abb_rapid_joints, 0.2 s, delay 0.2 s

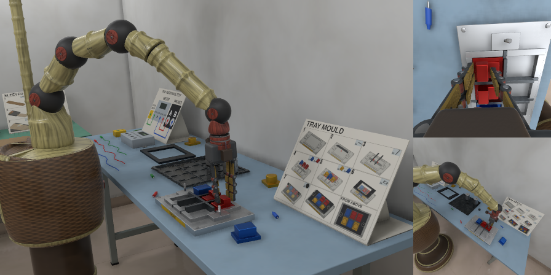R joints 48 43 25 64 1 48 36, 514 -531 864, 1 1 -100, -100 -9 -1, 35. Torso joints 252. Base. Camera -10 -1777 1376, 35 91 -23, 93 -37 -7
MoveAbsJ [48.0,43.3,25.0,63.5,1.2,47.9,36.1], vmax, fine, tool0;
g_MoveTo 35.3;
Set_torso [251.8];
Set_base [0.0,0.0,0.0];

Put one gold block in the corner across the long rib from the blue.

MoveAbsJ [47.9,40.9,24.5,64.6,1.2,49.7,36.3], vmax, fine, tool0;
g_MoveTo 64.4;
Set_base [0.0,0.3,0.0];
